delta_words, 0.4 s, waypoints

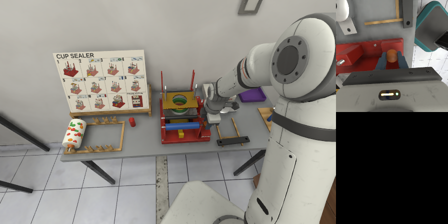R 187 630 396, 0 100 1, 6 1 -100, 30. Base. Head 36 53. Camera 736, 0 80 60, 100 0 0

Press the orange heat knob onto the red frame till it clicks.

R down 20 tipaway 0 close 11 B500500500
